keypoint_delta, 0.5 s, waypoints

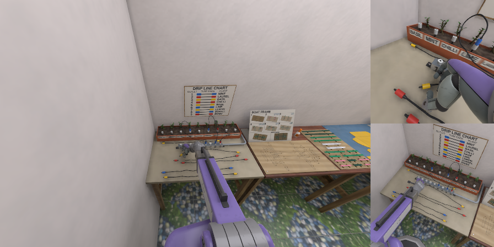R -21 865 632, -39 91 -14, -20 7 98, 17, tips 16 22 105, 17 73 105, 6 36 86, -9 32 78, -18 32 70. Base. Camera 893, 0 64 76, 100 0 0

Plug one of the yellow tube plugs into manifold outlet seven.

R500498502502501501500500491t501501499i500500501m500500500r500499500l501500501 B500500500
